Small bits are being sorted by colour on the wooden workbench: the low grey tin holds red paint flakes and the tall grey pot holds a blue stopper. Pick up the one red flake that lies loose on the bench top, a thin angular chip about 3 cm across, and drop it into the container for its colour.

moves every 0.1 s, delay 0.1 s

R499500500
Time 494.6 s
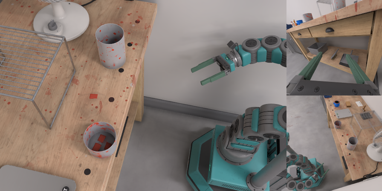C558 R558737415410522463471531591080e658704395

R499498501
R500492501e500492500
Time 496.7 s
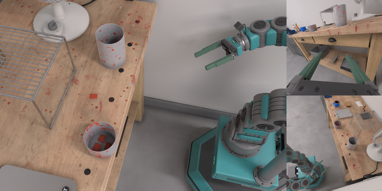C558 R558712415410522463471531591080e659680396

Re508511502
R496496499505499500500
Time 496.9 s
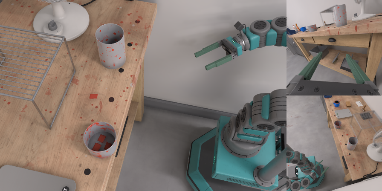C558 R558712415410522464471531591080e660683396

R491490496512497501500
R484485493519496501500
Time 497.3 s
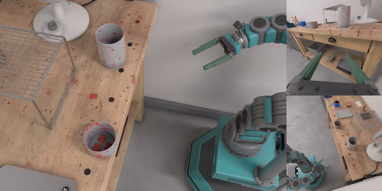C558 R554708413411528464467514593080e659681396

R476482491526493502500
R477483490525493502500
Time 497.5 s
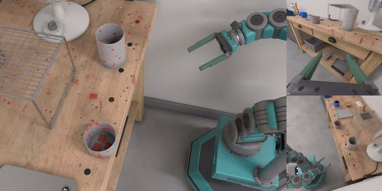C558 R549704411412534465462495592080e657678396

R476485490524492502500e482475496
R475485491523491502500e475468490
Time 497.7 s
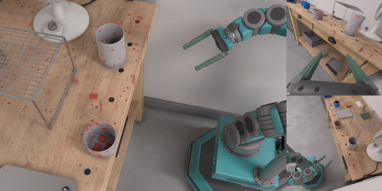C558 R544700408414539467456477587080e654673396

R474485490524490501500e471466485
R472486488526489501490e472472489
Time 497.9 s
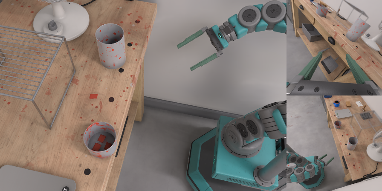C558 R539697406416544469451461578080e648666394

R471487487526488501500
R472486488525487501481
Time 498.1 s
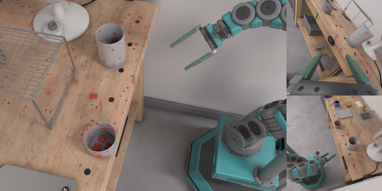C558 R533694403419550471444447564080e641659392

R471487488525486500500
R470489488525485500473
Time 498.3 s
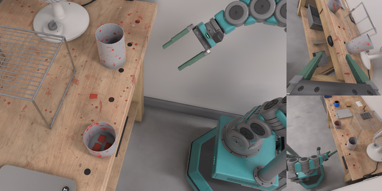C558 R527690400421556473439435546080e635654390

R469490487524485500500
R470491487523484499480
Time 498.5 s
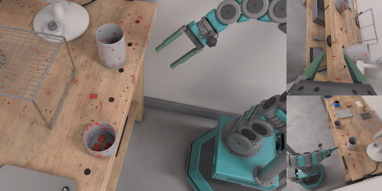C558 R520688397425561476434429525064e628650389

R470492486523483499500
R469494487522483499493
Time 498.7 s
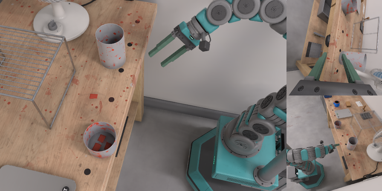C558 R514685394428566479432427503046e620647387

R469494487522483499500
R469495486521482498500
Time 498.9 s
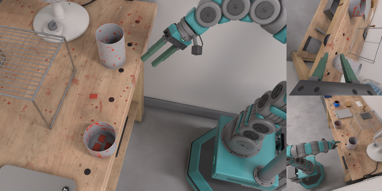C558 R507684391432571481432429481039e611644385

R469498485520481497500
R469498486520480497500
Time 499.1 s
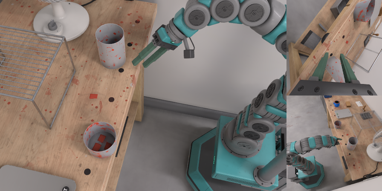C558 R500683387436575484435436460039e602643383

R470500486520480497500
R469501485519479497500
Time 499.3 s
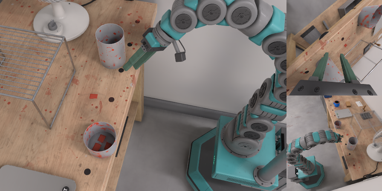C558 R493683384440579487441446440039e592642381

R470503485519479496500
R470505486518479496500
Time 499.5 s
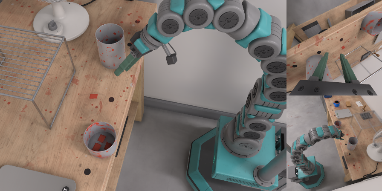C558 R486683380444582490451458424039e582642379

R471507486517478495500
R472509487516478494500
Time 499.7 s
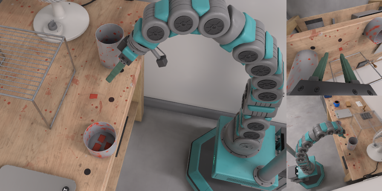C558 R479684376449586494463471412039e572644376

R475510488514480495500
R480509490512483496500
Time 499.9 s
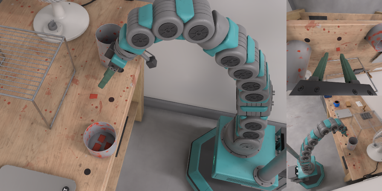C558 R472686373454589496478485404039e560647375

R487506493509487497500
R491505496505492498500
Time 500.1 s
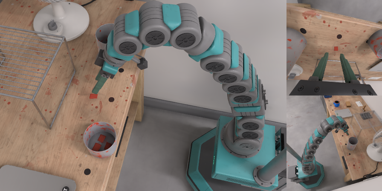C558 R468688370457590499491495401039e552651374

R497501498502497499500
hold
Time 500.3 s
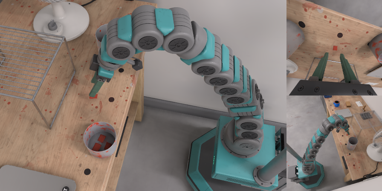C558 R465690369459591501498500400039e547653373

R501499501
hold
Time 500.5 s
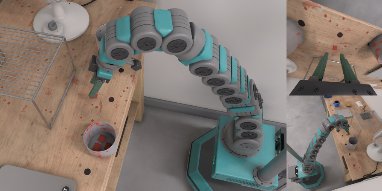C558 R465690369459591501498500400039e547653373

hold
hold
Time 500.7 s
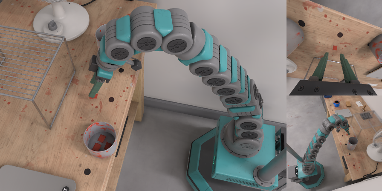C558 R465690369459591501498500400039e547653373

R502499501
R502498501
hold
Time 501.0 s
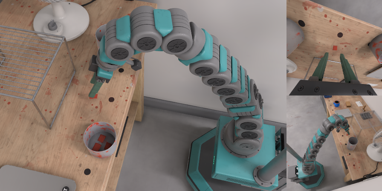C558 R465690369459591501498500400039e547653373

hold
R499506500500500499500
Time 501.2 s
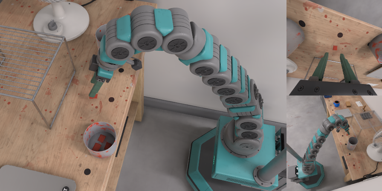C558 R465689369459591501498500400039e547653373

R498513500500500498500
R498517500500500497500
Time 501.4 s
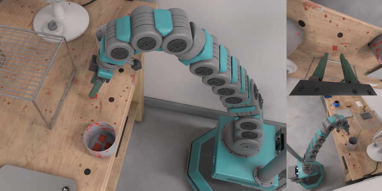C558 R465691369460592501498500400039e546653373

R499518500500500496500
R499515500
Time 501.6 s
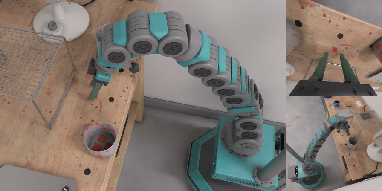C558 R464694369462592501498500400039e546654373

R499509501
R501502501
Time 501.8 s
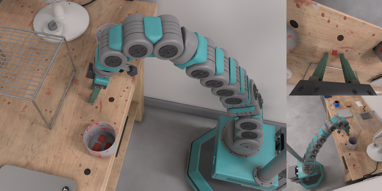C558 R464699369464593501498500400039e544655372

hold
hold
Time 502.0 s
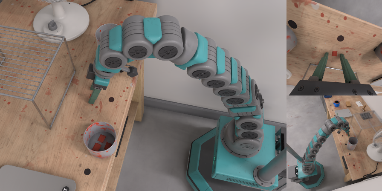C558 R464699369464593501498500400039e545655372

R501501501500500500461
hold
hold
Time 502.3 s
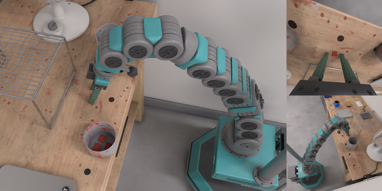C558 R464699369464593501498500400039e545655372

hold
R500501500
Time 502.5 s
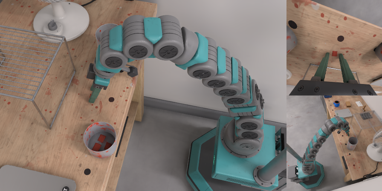C558 R464699369464593501498500400028e545655372

hold
hold
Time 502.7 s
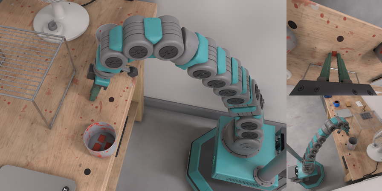C558 R464699369464593501498500400017e545655372

hold
R500500501
R500496501500500501500
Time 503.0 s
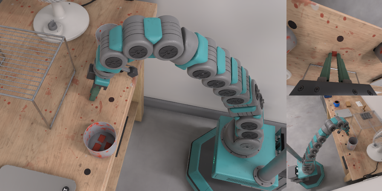C558 R464699369464593501498500400016e545655372

R501489500500500502500
R504479497500500504500
